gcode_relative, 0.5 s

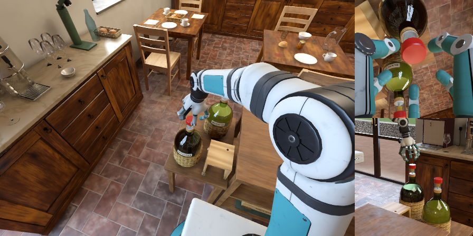R 514 335 452, 18 13 -98, 91 34 21, 73, tips 0 -45 146, 43 -14 146, 26 36 146, -26 36 146, -42 -14 146. Camera 14 217 1040, 60 23 -77, 37 -93 0

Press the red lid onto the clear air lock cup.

G91 G1 X-34.3 Y-24.7 Z34.5 A11.0 B-14.8 C-1.4 S73.6
